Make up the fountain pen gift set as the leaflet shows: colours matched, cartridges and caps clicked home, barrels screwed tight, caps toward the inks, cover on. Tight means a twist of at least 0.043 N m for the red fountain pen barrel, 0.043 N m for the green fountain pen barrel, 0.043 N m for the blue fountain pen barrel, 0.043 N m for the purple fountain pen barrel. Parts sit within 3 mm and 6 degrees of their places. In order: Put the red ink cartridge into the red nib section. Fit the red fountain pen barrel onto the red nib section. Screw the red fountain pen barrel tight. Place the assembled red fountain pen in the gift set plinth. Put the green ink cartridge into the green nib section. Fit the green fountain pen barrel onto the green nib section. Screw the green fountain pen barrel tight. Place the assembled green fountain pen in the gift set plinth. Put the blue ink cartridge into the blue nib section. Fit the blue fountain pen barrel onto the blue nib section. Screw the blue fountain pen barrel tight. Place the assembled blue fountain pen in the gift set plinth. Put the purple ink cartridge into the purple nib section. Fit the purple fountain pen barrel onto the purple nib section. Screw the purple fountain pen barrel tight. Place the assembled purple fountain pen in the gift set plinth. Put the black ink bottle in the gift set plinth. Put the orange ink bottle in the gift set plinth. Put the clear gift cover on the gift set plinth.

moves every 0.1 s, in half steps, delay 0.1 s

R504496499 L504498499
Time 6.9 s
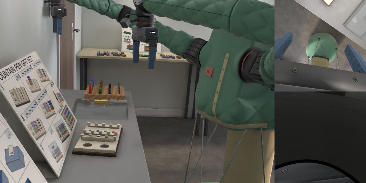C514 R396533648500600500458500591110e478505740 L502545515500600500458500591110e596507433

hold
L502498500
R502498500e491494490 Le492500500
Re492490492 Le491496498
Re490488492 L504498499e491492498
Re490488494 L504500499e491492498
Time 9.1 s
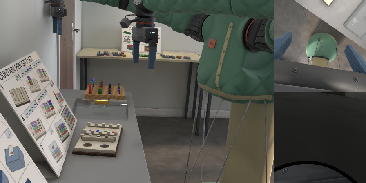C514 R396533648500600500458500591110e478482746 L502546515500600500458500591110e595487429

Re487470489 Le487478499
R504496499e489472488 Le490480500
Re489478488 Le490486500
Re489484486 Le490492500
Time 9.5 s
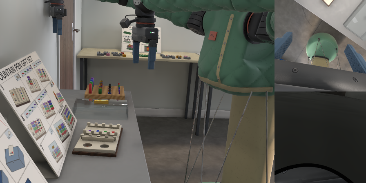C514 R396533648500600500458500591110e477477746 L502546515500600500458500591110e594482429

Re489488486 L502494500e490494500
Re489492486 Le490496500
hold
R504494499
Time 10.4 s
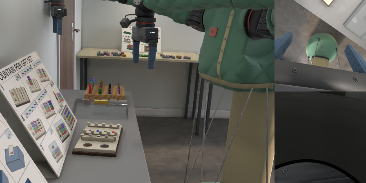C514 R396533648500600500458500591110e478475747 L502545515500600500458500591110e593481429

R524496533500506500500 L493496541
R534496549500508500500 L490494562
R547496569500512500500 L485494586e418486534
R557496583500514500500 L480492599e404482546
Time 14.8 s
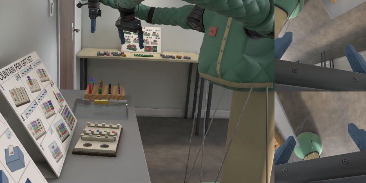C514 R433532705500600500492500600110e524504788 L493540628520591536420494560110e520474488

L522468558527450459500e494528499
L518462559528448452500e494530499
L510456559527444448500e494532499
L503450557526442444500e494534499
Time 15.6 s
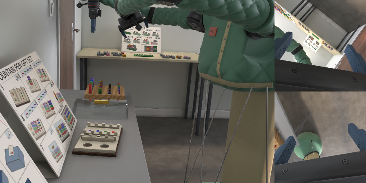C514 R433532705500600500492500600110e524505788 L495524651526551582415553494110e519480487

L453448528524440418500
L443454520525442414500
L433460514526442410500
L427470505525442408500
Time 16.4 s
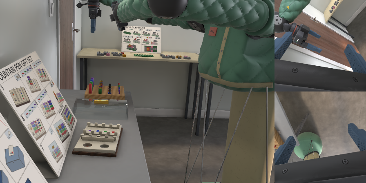C514 R433532705500600500492500600110e524505788 L465509658474511596550586504110e519490485

L430526482526446401500e487502522
L442532481525448406500e486492526
L452540481523448408500e486480528
L460546481522448412500e484478535
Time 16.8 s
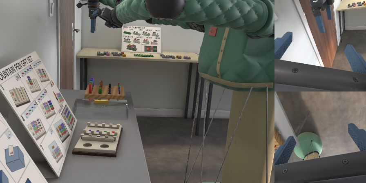C514 R433532705500600500492500600110e524505788 L450516654449522583585528544110e517489489

L473550480519448417500e484478535
L482550477518448422500e487474530
L492552475515448424500e487472532
L505552476512448429500e486472536
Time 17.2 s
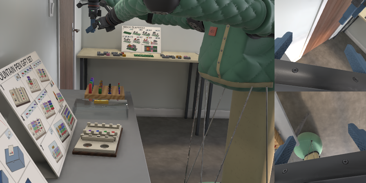C514 R433532705500600500492500600110e524505788 L444528649441546566560471574110e515484494

L512552474510446432500e486476536
L518550471507446437500e487484532
L526550469504446439500e489486529
L531546468501446444500e489488529
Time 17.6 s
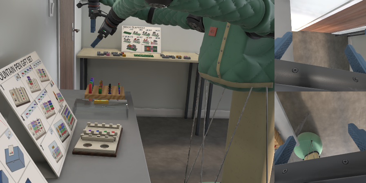C514 R433532705500600500492500600110e524504788 L446540643447570547505447585110e513480499

L535540465500444447500e488496528
L539534464496446450500e488502526
L539530466493452454500
L542524467490454459500
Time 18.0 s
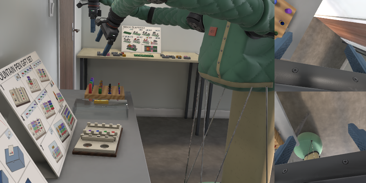C514 R433532705500600500492500600110e524504788 L452548637461587530457454578110e512478501

L540518468489458463500
L538514470488462468500e490512519
L537510473489466472500e490518517
L534506478488470476500e490516517
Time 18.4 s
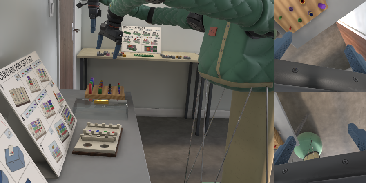C514 R433532705500600500492500600110e524504788 L460553630480597514424476561110e511478504

L530502480489476480500e491514514
L525500484492480483500e492512516
L521498487492484485500e492512516
L518498490493488489500e492512516
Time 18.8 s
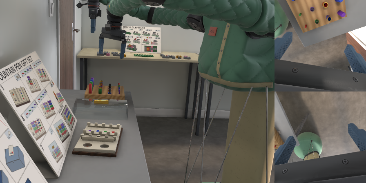C514 R433532705500600500492500600110e524504788 L467554626495600503410494544110e510480505

L514498490494492493500e494512510
L509496494497496497500
L505496497500498498500
hold
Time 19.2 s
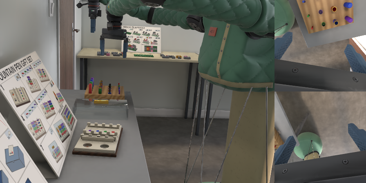C514 R433532705500600500492500600110e524505788 L469554624500600500408500540110e510480506

L502498500
hold
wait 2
L506504501500500500460
L509516502500500500460
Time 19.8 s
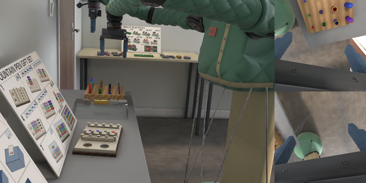C514 R433532705500600500492500600110e524505788 L469555624500600500408500539110e510481506

L513532503500500502460
L519548504500500502460
L523560503500500500460
L524564505500500500461e489540515
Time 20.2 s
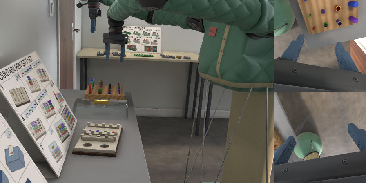C514 R433532705500600500492500600110e524505788 L472563625500600500408500539047e509486506

L522560507e490534517
L522552505
L517538502
L511522502
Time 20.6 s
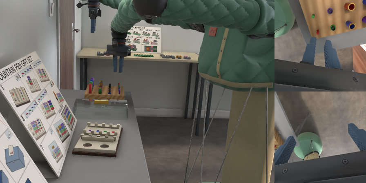C514 R433532705500600500492500600110e524505788 L476577626500600500408500539019e508492507

L506508501
hold
hold
L502504500
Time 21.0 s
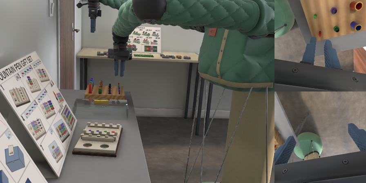C514 R433532705500600500492500600110e524504788 L477579627500600500408500539019e507493508

L502514500
L504528499
L504540499
L504546499e495532512
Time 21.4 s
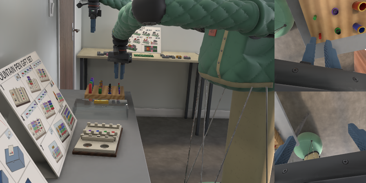C514 R433532705500600500492500600110e524504788 L477585627500600500408500539019e507497508

L504542499e494528516
L501528498
L501510498
L504506499
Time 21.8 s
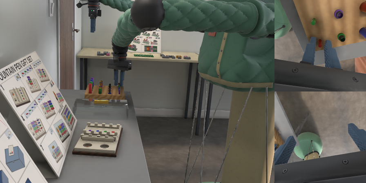C514 R433532705500600500492500600110e524504788 L477592627500600500408500539019e507500509

hold
hold
hold
L501496498500500500481
hold
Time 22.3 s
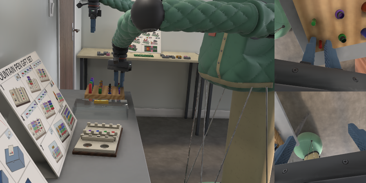C514 R433532705500600500492500600110e524505788 L477592627500600500408500539015e507501509

hold
hold
L504492499
L504480499
L501462498
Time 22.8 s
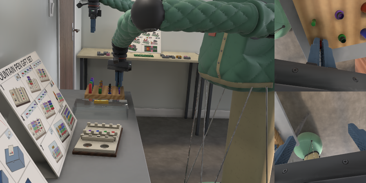C514 R433532705500600500492500600110e524505788 L477591627500600500408500539005e507500509

L501444496
L495442481
L486458460e509478479
L477476440
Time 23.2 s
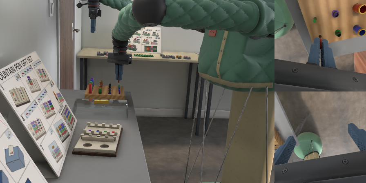C514 R433532705500600500492500600110e524504788 L476581624500600500408500539005e509494504

L472490426
L472500424
L476506434
L483510455
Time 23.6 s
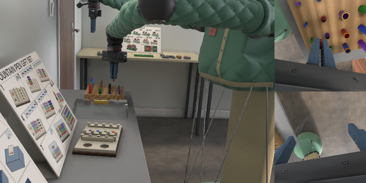C514 R433532705500600500492500600110e524504788 L469580609500600500408500539005e514494493

L492510475
L500506492
L501502498
hold
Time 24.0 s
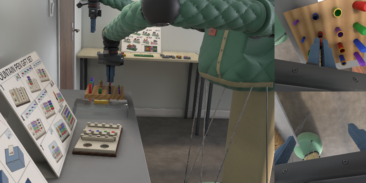C514 R433532705500600500492500600110e525504789 L468582604500600500408500539005e515495491

hold
hold
L501500498
L501502498
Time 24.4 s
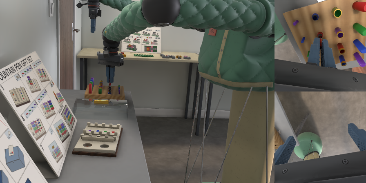C514 R433532705500600500492500600110e524504788 L467582604500600500408500539005e515495491

L504508499e496508507
L504514499e494512510
L502520500e493516512
L502520500
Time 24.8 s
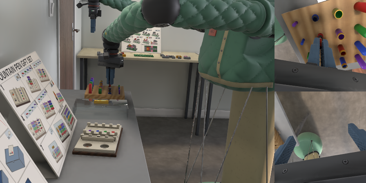C514 R433532705500600500492500600110e524504788 L467585604500600500408500539005e515496491

L504522499
L501522498
hold
hold
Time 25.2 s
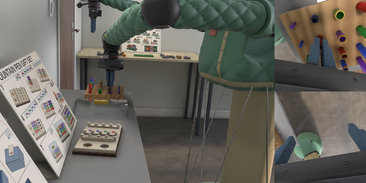C514 R433532705500600500492500600110e524504788 L467587604500600500408500539005e515497491

L504504499
L504492499
L502464500
L502432500
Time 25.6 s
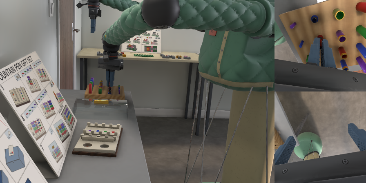C514 R433533705500600500492500600110e524504788 L467586604500600500408500539005e515496491

R506494501500500500500 L502410500e502456501
L499408504e500454508
R504496499 L482426519e490472525
L465454533e478492544
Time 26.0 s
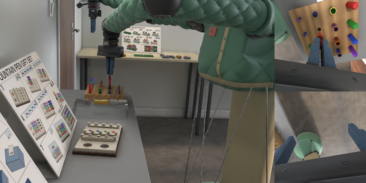C514 R433532705500600500492500600110e524505789 L467570604500600500408500539005e516487491

L454482540e469504561
L454502540e469514561
L470510528
L488508511
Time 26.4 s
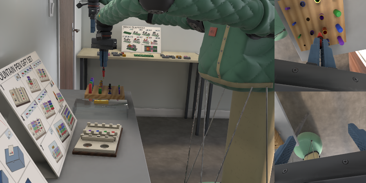C514 R433533705500600500492500600110e524505788 L456566613501600500408501539005e511487501

L500502502
hold
hold
hold
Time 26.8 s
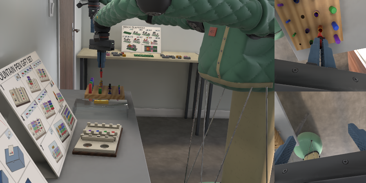C514 R433532705500600500492500600110e524505788 L456567614500600500408500539005e510487502

hold
hold
hold
L503500497
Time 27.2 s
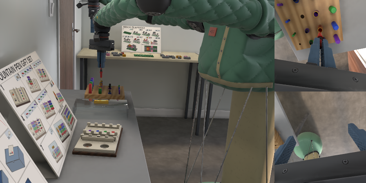C514 R433532705500600500492500600110e524505788 L456567614500600500408500539005e510487502

L502506500
L502516500
L502526500
L502534500
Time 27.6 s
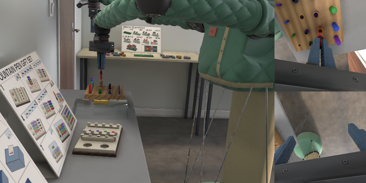C514 R433532705500600500492500600110e524505788 L456570614500600500408500539005e510489502

L504538499
L504534499e493528512
L502526500e492520516
L502520500e493516514
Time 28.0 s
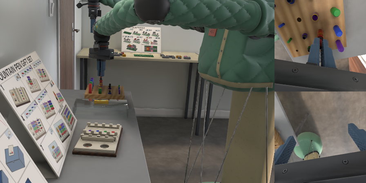C514 R433532705500600500492500600110e524505788 L455579614500600500408500539005e509494503

L504518499
L503516497
hold
L501512498
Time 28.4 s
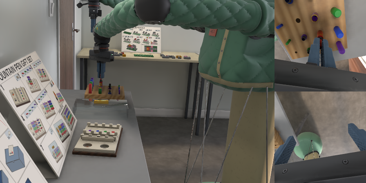C514 R433532705500600500492500600110e524504788 L456580614500600500408500539005e509494503

L502508500
L504504499
L504498499
hold
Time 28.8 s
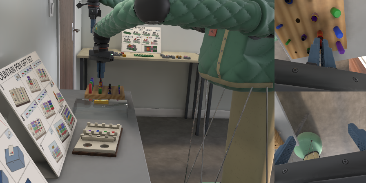C514 R433533705500600500492500600110e524505788 L455579614500600500408500539005e509494503

hold
L504496499
hold
hold
hold
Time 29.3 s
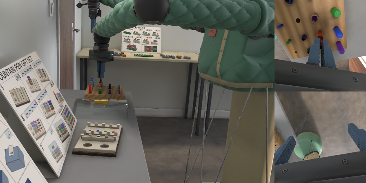C514 R433532705500600500492500600110e524505788 L455579614500600500408500539005e509494503

L502496500500500500523
hold
hold
hold
hold
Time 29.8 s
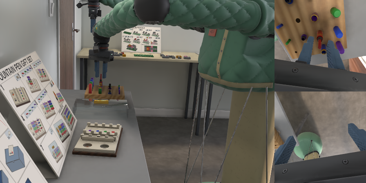C514 R433532705500600500492500600110e524505788 L455579614500600500408500539028e509494503

L504490499
L504482499
L500470492
L496458482
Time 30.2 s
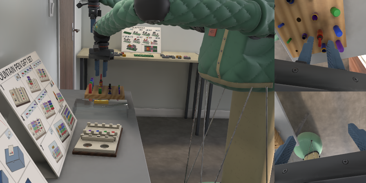C514 R433532705500600500492500600110e524505788 L455576614500600500408500539028e510492502

L489462463
L480476443
L475492428e515506468
L471500423e517504467
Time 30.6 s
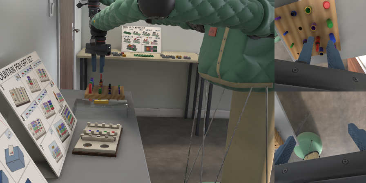C514 R433532705500600500492500600110e524505788 L451571603500600500408500539028e513490495

L474510434
L482520449
L491522471
L500520490
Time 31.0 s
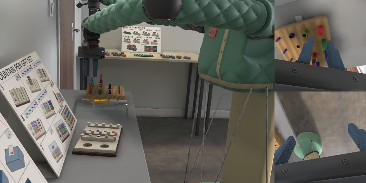C514 R433532705500600500492500600110e524505788 L446575591500600500408500539028e516492489

L501512498
hold
hold
L504502499
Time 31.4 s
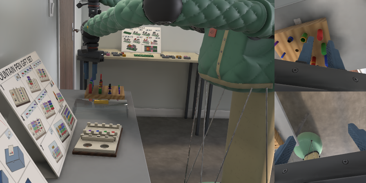C514 R433532705500600500492500600110e524505788 L446577591500600500408500539028e516494489

L504512499
L502530500
L502544500
L502548500e490530517
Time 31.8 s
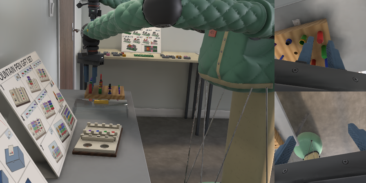C514 R433532705500600500492500600110e524505788 L446583591500600500408500539028e516498489

Re491490496 L502542500
L502526500
L504512499
hold
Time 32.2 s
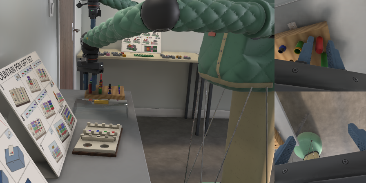C514 R433532705500600500492500600110e524505788 L446590591500600500408500539028e515500491

hold
hold
hold
L502498500500500500472
hold
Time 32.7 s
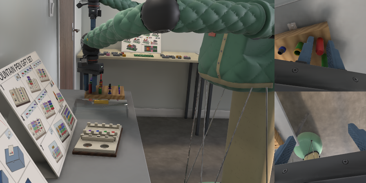C514 R433532705500600500492500600110e524505788 L446591591500600500408500539028e515500490

hold
hold
L503490497
L503480497
L502460500
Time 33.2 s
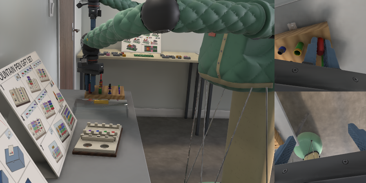C514 R433532705500600500492500600110e524505788 L446590591500600500408500539014e515499490

L502436500
L502414500
L504398501
L509404510500492500500e497456513
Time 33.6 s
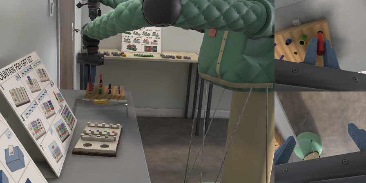C514 R433532705500600500492500600110e524505788 L446575591500600500408500539014e517491489

L515420527500480500500e491458525
L522448550500466500500e483472539
L531476571500454500500
L536494580500448500500
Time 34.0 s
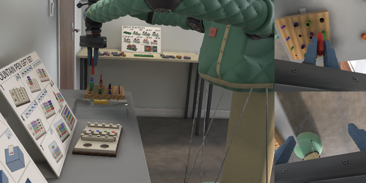C514 R433532705500600500492500600110e524505788 L449561599500600500402500521014e515483494

L532504575500450500500
L525506554502462500500
L517504527502480500500
L509502510500492500500
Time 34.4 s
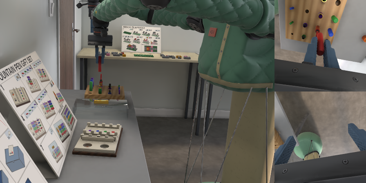C514 R433532705500600500492500600110e524505788 L455562612500600500400500491014e511483501

L505500503
hold
hold
hold
